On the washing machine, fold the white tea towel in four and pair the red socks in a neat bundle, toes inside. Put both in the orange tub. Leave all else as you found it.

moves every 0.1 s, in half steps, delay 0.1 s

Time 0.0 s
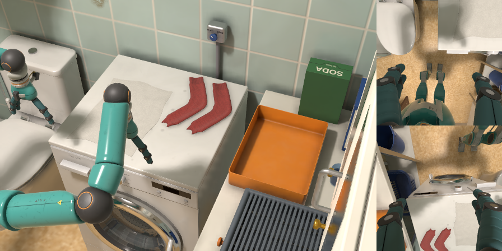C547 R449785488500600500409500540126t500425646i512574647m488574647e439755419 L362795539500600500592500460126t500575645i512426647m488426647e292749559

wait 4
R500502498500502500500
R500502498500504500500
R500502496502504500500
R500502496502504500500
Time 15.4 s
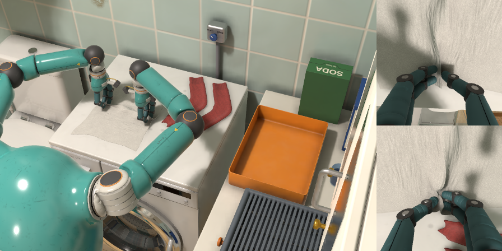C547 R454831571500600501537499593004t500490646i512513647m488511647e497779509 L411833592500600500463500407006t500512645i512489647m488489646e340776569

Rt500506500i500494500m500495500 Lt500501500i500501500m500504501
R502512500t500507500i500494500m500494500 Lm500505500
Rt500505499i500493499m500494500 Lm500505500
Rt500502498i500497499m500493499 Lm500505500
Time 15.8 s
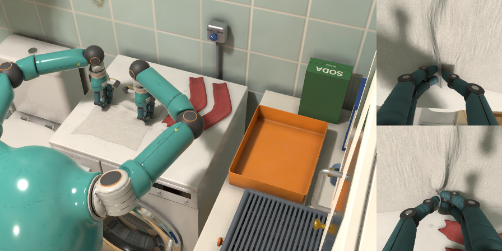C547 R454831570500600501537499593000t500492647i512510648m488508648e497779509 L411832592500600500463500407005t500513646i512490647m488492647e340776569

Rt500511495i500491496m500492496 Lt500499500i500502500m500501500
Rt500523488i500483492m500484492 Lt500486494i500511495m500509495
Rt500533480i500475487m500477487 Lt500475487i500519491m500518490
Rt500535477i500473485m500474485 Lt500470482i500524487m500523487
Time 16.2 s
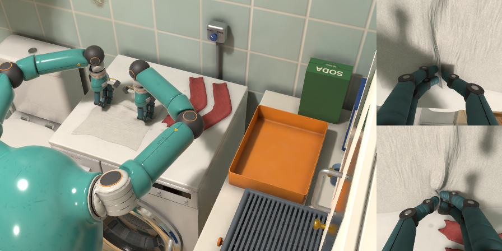C547 R454831570500600501537499593000t500492647i512509647m488507647e497779509 L411833592500600500463500407003t500512645i512491646m488494646e340776569

hold
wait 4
R502498498 L498494500
R502482496 L496476498e498480500
R500466494 L498458494
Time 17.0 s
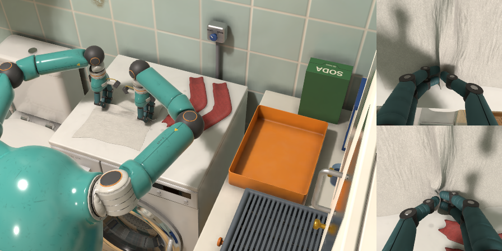C547 R454831570500600501537499593000t500493647i512509647m488507647e497779509 L411832592499600500463500407000t500510644i512494645m488494646e340776569

R497456490i500480488e502472498 L495448490
R495450486i500483490e504468496 L493446488i500520489
R493450484t500531479e504472494 L493448486
R495460484 L495458484
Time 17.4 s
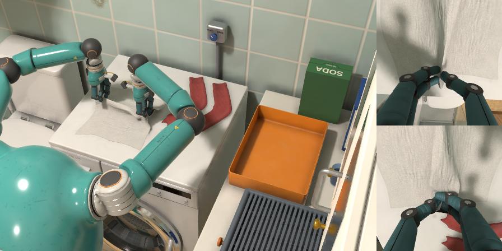C547 R453821568500600501537499593000t500496646i512500644m488507647e498772508 L410821589500600500463500407000t500509644i512494645m488494646e339769569

R495470488 L495470488
R497488492 L497488492
hold
hold
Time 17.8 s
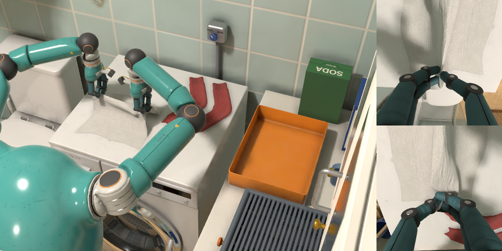C547 R452815566500600501537499593000t500496646i512500644m488507647e498770508 L409815587500600500463500407000t500509644i512494645m488494646e338766568

hold
hold
R493488482498500500500 L491490481
R485474463 L481476457498500500500
R476458440496500502500 L471458434
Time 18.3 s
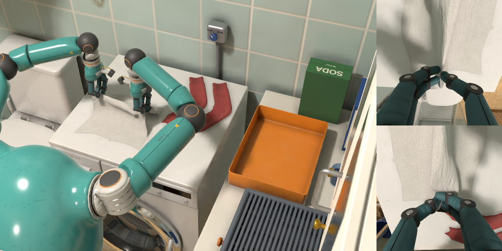C547 R452815564500600500537500593000t500496646i512500644m488507647e498770507 L409815586499600500463499407000t500509644i512494645m488494646e337766568

R468448422e518458477 L466448416496500502500
R466442412494500502500e516440473 L461442405494500502500
R465440408 L459440399494500502500
R463440408494500502500e506452477 L457440399494502502500e484482495
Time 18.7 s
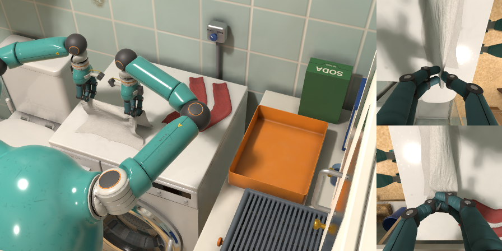C547 R446804549499600498537502593000t500496646i512500644m488507647e502762503 L402804569499600498463497407000t500509644i512494645m488494646e329761567

R463442408492500503500e502442476 L457444399492502503500e475464484
R466452412490502503500e500450478 L459454407492500503500e475456484
R466464416490502503500e499466484 L464462412492500503500e481466487
R468478420490500505500e499480490 L466480416490500505500e489482491
